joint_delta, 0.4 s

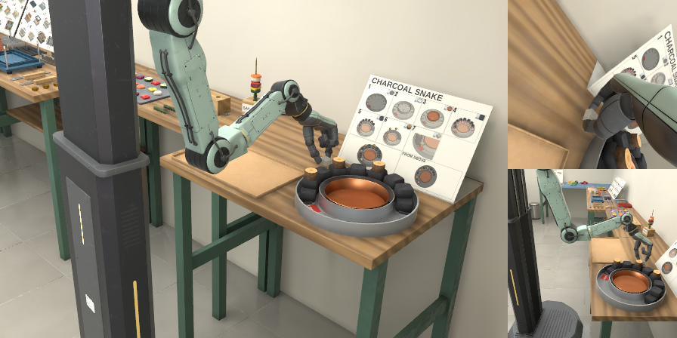R joints -11 11 100 -22 -76 2, 644 31 45, 1 -34 -94, 100 2 0, 11, tips 19 35 148, 22 78 150, 8 52 83, -13 48 74. Torso joints 705. Base. Camera -647 -1196 836, 57 70 -43, 78 -63 3

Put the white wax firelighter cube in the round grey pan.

R559483637586422352489t502519494i502480494m500500495r500502495 B500500500
